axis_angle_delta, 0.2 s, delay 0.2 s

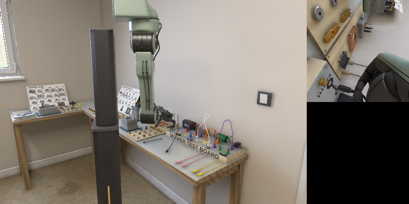R 388 553 99, 85 10 -52, -12 99 0, 0, tips 23 46 129, 25 63 132, 8 54 75, -14 52 67. Base. Camera -58 -1091 671, 16 96 -23, 99 -16 0

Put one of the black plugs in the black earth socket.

position: 0.0 0.3 -0.6; thumb: 0.1 1.4 -0.8; index: 0.3 -1.3 -0.8; middle: 0.0 0.0 0.0; ring: 0.0 0.0 0.0
